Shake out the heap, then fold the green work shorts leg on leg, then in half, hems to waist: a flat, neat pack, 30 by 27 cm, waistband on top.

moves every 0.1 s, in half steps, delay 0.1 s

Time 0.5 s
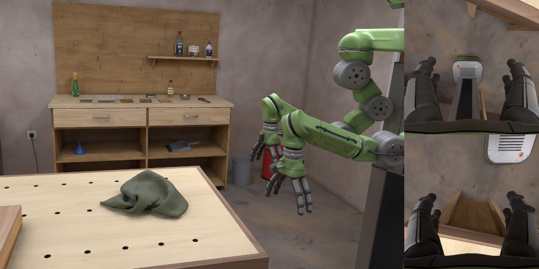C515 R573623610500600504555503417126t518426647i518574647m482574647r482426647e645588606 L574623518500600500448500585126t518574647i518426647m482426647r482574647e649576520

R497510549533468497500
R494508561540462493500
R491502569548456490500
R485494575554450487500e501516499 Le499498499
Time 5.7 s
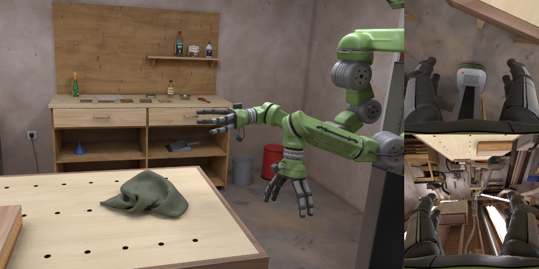C515 R506569558405509470530500405126t518426647i518574647m482574647r482426647e635587602 L572622508496599485442510581126t518574647i518426647m482426647r482574647e650576520

Re497506500 L484476416461486520500e510496499
Re496506498 L481464410456486523500e510496499
L477452406451486527500
L474438406450488531500
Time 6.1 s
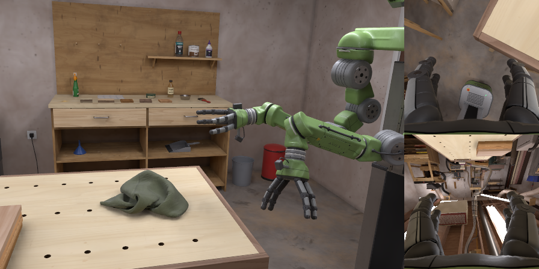C515 R506569558405509470530500405126t518426647i518574647m482574647r482426647e635587602 L567617489486590458432522569126t518574647i518426647m482426647r482574647e652574520

L473426407447490534500
L470410416445496538500
L465396428444502542500
L462384445444508542500
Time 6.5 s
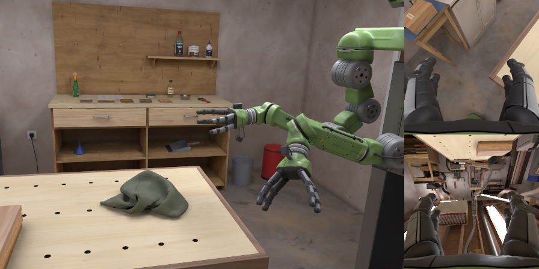C515 R506569558405509470530500405126t518426647i518574647m482574647r482426647e635588602 L560601469472562427421528554126t518574647i518426647m482426647r482574647e654578519

L457378466445516544500
L454376489447524543500
L452380513449534540500
L449388540452542534500
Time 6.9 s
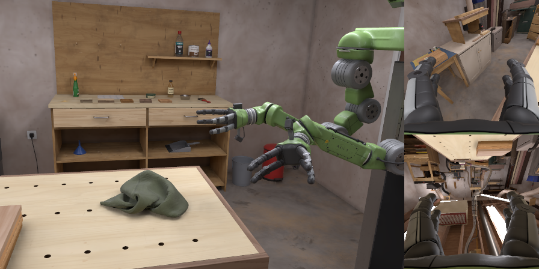C515 R506569558405509470530500405126t518426647i518574647m482574647r482426647e635588602 L550575460451518415418524553126t518574647i518426647m482426647r482574647e656582519

L447404564457550527500
L448426585461556520500
L454454602467562509500
L459478608473564498500
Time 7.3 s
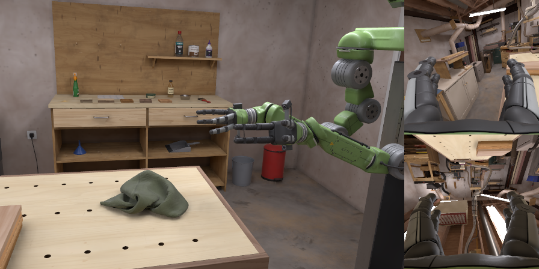C515 R506569558405509470530500405126t518426647i518574647m482574647r482426647e635588602 L537554473424483437435528571126t518574647i518426647m482426647r482574647e659586519

L465496597483562491500
L468506574496558487500
L473514550506552483500
L482526534512546475500e495374480
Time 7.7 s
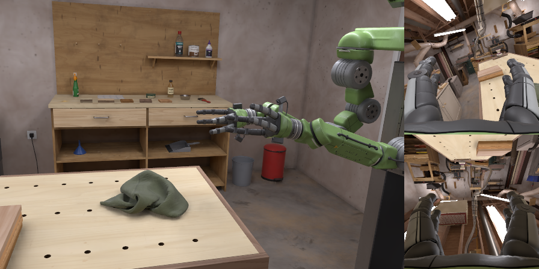C515 R506569558405509470530500405126t518426647i518574647m482574647r482426647e635588602 L528552494404482477472539587126t518574647i518426647m482426647r482574647e663576518

L488538528518544464500
R503498500 L491554525524546447500
L497568514530542430500
L509582489533528416500
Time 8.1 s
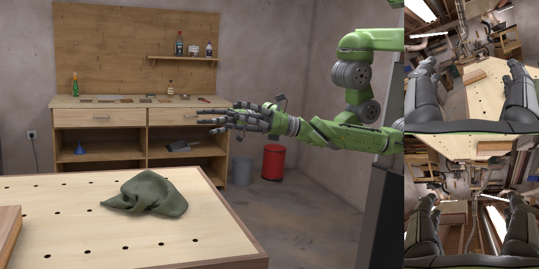C515 R506569558405509470530500405126t518426647i518574647m482574647r482426647e635588601 L524552502401490503499536593126t518574647i518426647m482426647r482574647e662560514

L524576464532510417500
L534558449526496428500
L535532453520490448500
L537522454515486455500
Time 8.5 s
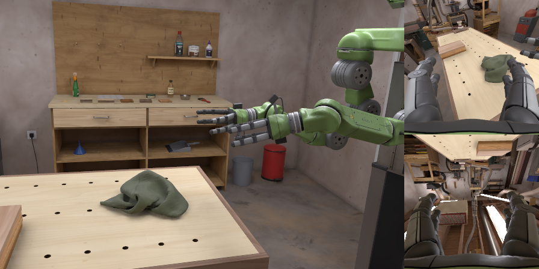C515 R506569558405509470530500405126t518426647i518574647m482574647r482426647e635588602 L527566497406533512518514597126t518574647i518426647m482426647r482574647e660555511

L542520449512480458500
L547516445508476462500
L550512442507474466500
L548508443506472469500
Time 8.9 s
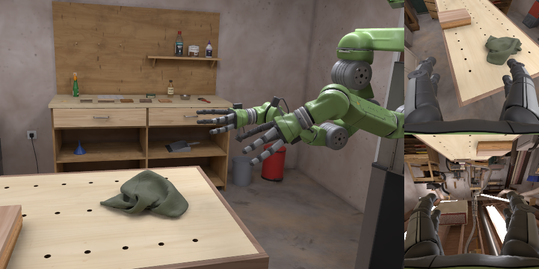C515 R506569558405509470530500405126t518426647i518574647m482574647r482426647e635588602 L538572484421561503503499600126t518574647i518426647m482426647r482574647e658551507

L547504445505472470500
L547502447503474475500
L544500453502474479500
L539498460500476483500
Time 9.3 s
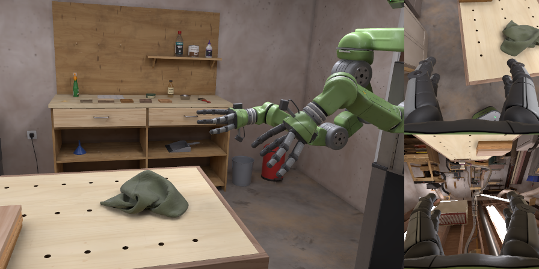C515 R506569558405509470530500405126t518426647i518574647m482574647r482426647e635588602 L547573473433574493485497599126t518574647i518426647m482426647r482574647e658548505

L535494464499480487500
L529494472497484489500
L522496479499488490500
L516498488500492494500
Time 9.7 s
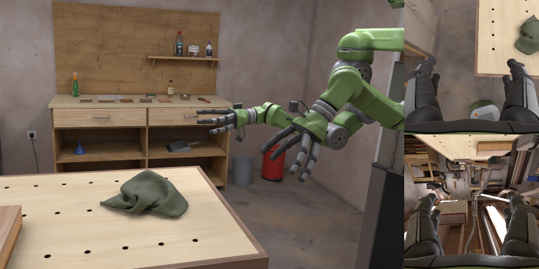C515 R506569558405509470530500405126t518426647i518574647m482574647r482426647e635588602 L554573465443581483470499595126t518574647i518426647m482426647r482574647e657547504

L509498495
L504498499
hold
hold
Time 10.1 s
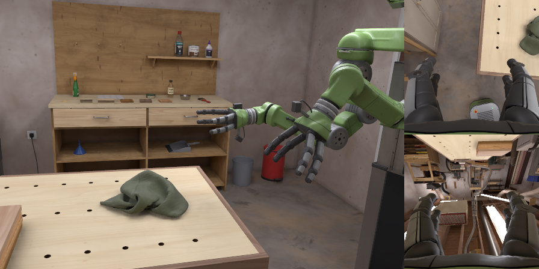C515 R506569558405509470530500405126t518426647i518574647m482574647r482426647e635588602 L556573463446582481467500594126t518574647i518426647m482426647r482574647e657546504

hold
hold
hold
L504498502
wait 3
B501499499
B506496497
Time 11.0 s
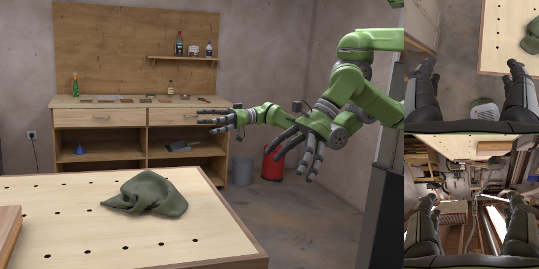C515 R506569558405509470530500405126t518426647i518574647m482574647r482426647e635588602 L556572463446582481467500594126t518574647i518426647m482426647r482574647e657546504

B513492494
B520487491
B527482488
B534478485
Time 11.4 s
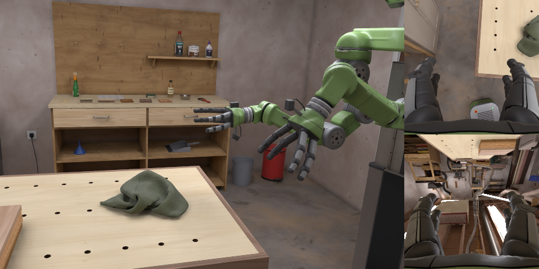C515 R501568561404508472529500404126t518426647i518574647m482574647r482426647e629588602 L550572465445582482468500595126t518574647i518426647m482426647r482574647e650546504

B539474482
B544471480
B547468478
B550466477
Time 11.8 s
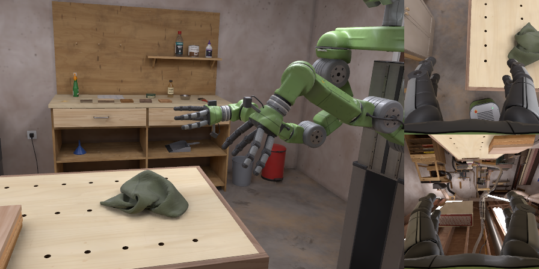C515 R480569571403509477524500403126t518426647i518574647m482574647r482426647e611588606 L524573473445582485473500596126t518574647i518426647m482426647r482574647e627546507

B552464476
B554464475
B555463475
B554464475
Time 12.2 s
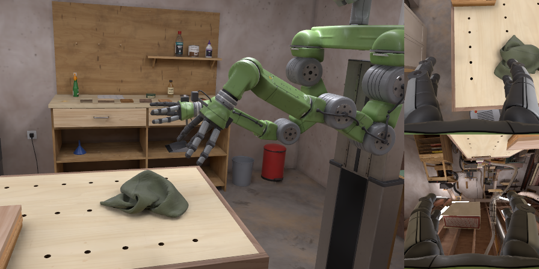C515 R450569591402509485515500401126t518426647i518574647m482574647r482426647e580588616 L485572490444582489481500598126t518574647i518426647m482426647r482574647e587546516

B552465476
B549467477
B545470479
L508496500 B541473481
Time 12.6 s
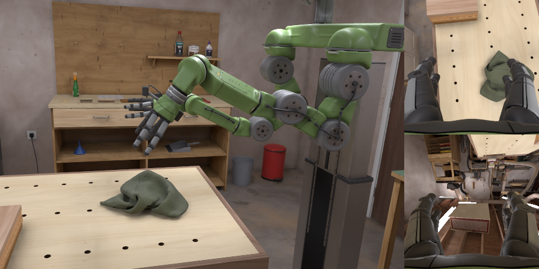C515 R427570607401509491509500400126t518426647i518574647m482574647r482426647e563588623 L456573504443582493487500599126t518574647i518426647m482426647r482574647e564546522

B536476483
B531480486
B525484489
B518488492
